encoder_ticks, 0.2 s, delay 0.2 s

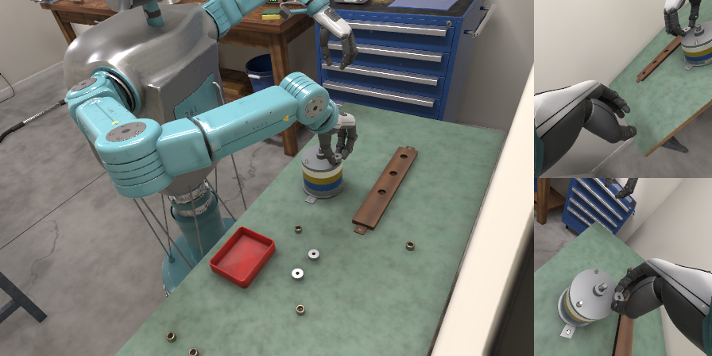R joints 110 38 -97 94 105 -52 -13, 551 -88 104, 0 0 -100, 41 91 0, 14, tips 15 32 124, 23 62 125, 6 60 125. L joints 121 66 -92 130 77 -73 53, 468 225 168, 0 0 -100, -97 25 0, 27, tips 15 -26 125, 23 -68 126, 6 -68 126. Torso joints 234. Base. Camera 722 -700 606, -38 66 -65, 91 39 -14
3296,2478,943,3117,3239,1461,1896,14,15,32,124,23,62,125,6,60,125,3425,2798,997,3529,2928,1212,2654,27,15,-26,125,23,-68,126,6,-68,126,234,0,0,2048

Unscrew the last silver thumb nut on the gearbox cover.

3188,2315,1110,2774,3429,1081,1223,0,16,50,118,22,54,122,6,52,121,3426,2798,997,3529,2930,1212,2653,27,15,-25,125,23,-68,126,6,-67,126,234,0,0,2048
